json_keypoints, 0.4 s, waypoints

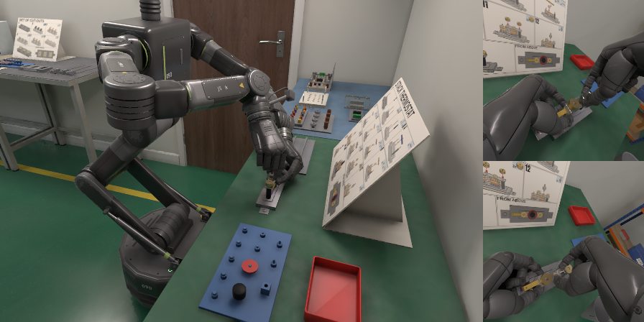R 510 -298 74, 1 1 -100, 64 -77 0, 6, tips 15 31 124, 16 61 126, 7 44 66, -10 42 58, -22 40 53. L 514 -265 34, -32 -82 -47, -93 36 0, 6, tips 16 -31 125, 16 -61 125, 7 -44 66, -10 -43 58, -22 -41 53. Base. Camera 628 -962 491, -25 83 -50, 95 30 1
{"right": {"points": [508.7, -298.9, 194.0, 501.3, -288.4, 74.0, 518.0, -308.2, 74.0], "thumb": [15.0, 31.5, 124.3], "index": [15.8, 60.8, 125.9], "middle": [6.6, 44.1, 66.0], "ring": [-10.2, 42.3, 58.2], "little": [-21.9, 40.5, 53.0]}, "left": {"points": [551.5, -166.2, 90.2, 501.5, -260.5, 33.8, 525.7, -269.8, 33.9], "thumb": [15.6, -31.5, 124.7], "index": [16.1, -60.7, 124.8], "middle": [6.7, -44.1, 65.5], "ring": [-10.0, -42.6, 58.3], "little": [-21.6, -40.9, 53.2]}, "base": [0.0, 0.0, 0.000]}

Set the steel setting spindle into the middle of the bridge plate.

{"right": {"points": [509.6, -298.9, 195.1, 495.0, -294.0, 75.1, 524.5, -302.8, 75.1], "thumb": [15.0, 27.6, 124.4], "index": [14.7, 63.9, 125.8], "middle": [6.6, 44.1, 66.1], "ring": [-10.5, 41.8, 57.6], "little": [-21.6, 40.4, 53.1]}, "left": {"points": [551.9, -166.4, 90.3, 504.5, -261.6, 33.9, 523.1, -268.9, 33.9], "thumb": [15.7, -38.4, 122.7], "index": [16.1, -57.6, 123.8], "middle": [6.7, -44.1, 65.7], "ring": [-10.0, -41.6, 58.3], "little": [-21.4, -40.9, 53.3]}, "base": [-0.1, 0.2, 0.000]}
